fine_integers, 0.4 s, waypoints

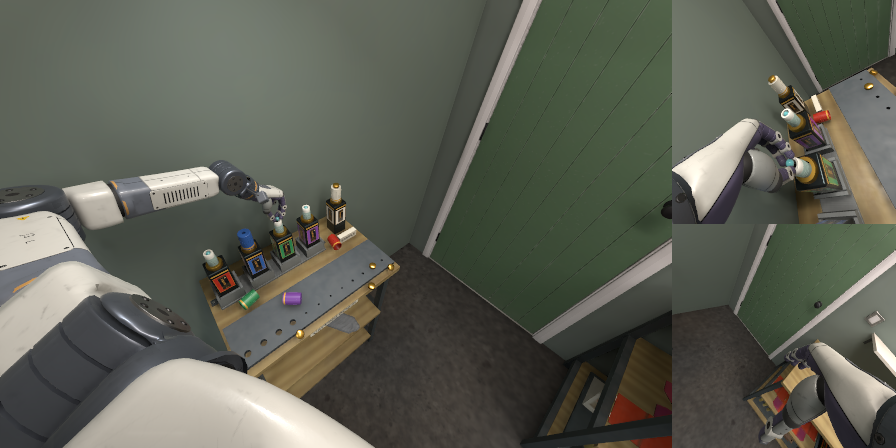R 427 -456 392, 0 0 -100, 100 0 0, 96, tips 15 -12 123, 21 106 124, 4 106 125, -13 107 122, -28 104 102. L 506 514 241, -1 0 -100, -100 9 1, 6, tips 16 -35 125, 24 -57 126, 7 -55 126, -10 -41 63, -21 -39 57. Base. Head 32 44. Camera 120 43 764, 61 38 -69, 53 -85 0
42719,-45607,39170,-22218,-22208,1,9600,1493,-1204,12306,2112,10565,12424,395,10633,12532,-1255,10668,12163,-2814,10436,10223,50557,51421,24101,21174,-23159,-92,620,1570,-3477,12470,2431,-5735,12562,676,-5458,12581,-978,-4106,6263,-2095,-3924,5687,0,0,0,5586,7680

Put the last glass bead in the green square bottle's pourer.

42718,-45591,39174,-22218,-22208,3,9600,1492,-1200,12307,2113,10562,12425,393,10631,12533,-1256,10666,12164,-2814,10434,10224,50505,51395,24320,21169,-23152,-99,1135,1557,-3144,12493,2411,-6063,12586,679,-5812,12598,-986,-4122,6239,-2105,-3923,5741,0,9,-3,5578,7681
